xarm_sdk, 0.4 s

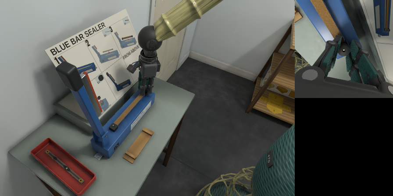R 712 -107 99, 0 1 -100, 62 -78 -1, 23. Camera 503 452 657, 23 -66 -72, -91 -40 8
arm.set_servo_cartesian([712.0, -106.8, 99.2, -179.5, -0.6, 38.5])
arm.set_gripper_position(172)

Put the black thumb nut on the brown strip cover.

arm.set_servo_cartesian([712.9, -109.0, 96.0, -179.9, 0.0, 38.4])
arm.set_gripper_position(265)
